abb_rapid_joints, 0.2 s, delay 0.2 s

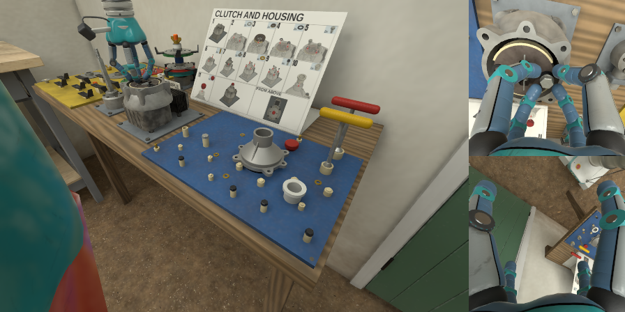R joints 121 70 -78 96 127 -109 -32, 383 -249 1301, 0 0 -100, 0 100 0, 126, tips 0 -73 123, 72 0 123, 0 72 123, -72 0 123. L joints 63 106 -93 92 -73 59 148, 324 636 932, 0 1 -100, -89 45 1, 23, tips 0 18 123, 18 0 123, 0 -18 123, -18 0 123. Torso joints 483. Base. Head 47 37. Camera 135 64 1090, 54 58 -61, 73 -68 0
T_ROB_R: MoveAbsJ [121.2,70.2,-77.5,95.8,126.5,-109.0,-32.3], vmax, fine, tool0;
T_ROB_R: g_MoveTo 126.1;
T_ROB_R: Set_thumb [0.0,-72.6,123.2];
T_ROB_R: Set_index [72.4,0.0,123.3];
T_ROB_R: Set_middle [0.0,72.4,123.3];
T_ROB_R: Set_ring [-72.4,0.0,123.3];
T_ROB_L: MoveAbsJ [63.3,105.8,-93.3,92.4,-73.0,59.4,147.8], vmax, fine, tool0;
T_ROB_L: g_MoveTo 22.8;
T_ROB_L: Set_thumb [0.0,17.9,122.8];
T_ROB_L: Set_index [18.0,0.0,123.2];
T_ROB_L: Set_middle [0.0,-18.3,123.1];
T_ROB_L: Set_ring [-17.8,0.0,123.3];
Set_torso [482.8];
Set_base [0.0,0.0,0.0];
Set_head [47.2,37.4];

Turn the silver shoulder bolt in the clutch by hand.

T_ROB_L: g_MoveTo 10.3;
T_ROB_L: Set_thumb [0.0,11.6,122.8];
T_ROB_L: Set_index [10.6,0.0,123.3];
T_ROB_L: Set_middle [0.0,-10.9,123.2];
T_ROB_L: Set_ring [-9.4,0.0,123.5];
Set_base [-0.3,0.0,0.0];
Set_head [47.1,37.4];
